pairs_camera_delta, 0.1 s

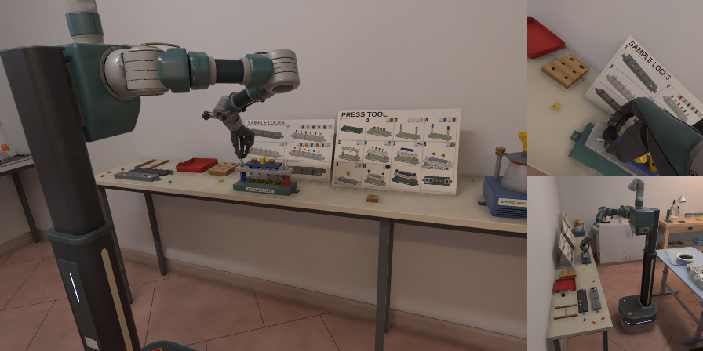R -87 -86 1290, 8 95 31, 43 -32 85, 20, tips 16 27 124, 25 62 126, 7 62 125, -10 43 56, -22 42 51. Base. Camera 457, -8 -95 -31

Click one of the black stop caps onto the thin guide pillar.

position x=-1 y=-5 z=-1 grip=-15 thumb thumb_x=+2 thumb_y=+16 thumb_z=-4 index index_x=-2 index_y=-9 index_z=-3 middle middle_x=+0 middle_y=-6 middle_z=-2 ring ring_x=+0 ring_y=+0 ring_z=+0 little little_x=+0 little_y=+0 little_z=+0 | base forward=+0 left=+0 turn_left=+0.0
